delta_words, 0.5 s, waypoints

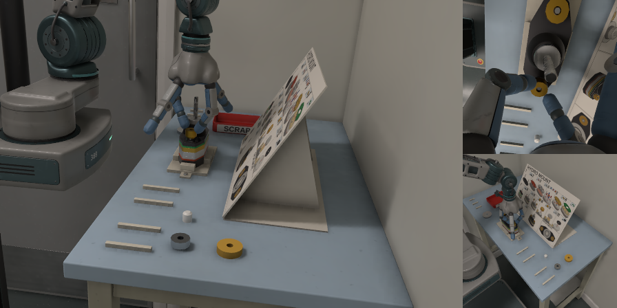R -62 323 974, 0 100 0, 77 0 -63, 20, tips 0 -20 157, 123 0 139, 0 19 157, -122 0 140. Base. Camera 430, 3 37 93, 100 -7 0

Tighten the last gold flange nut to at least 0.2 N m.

R left 1 ccw 61 close 1t500500500i502500499m500500500r499500499 B500500500
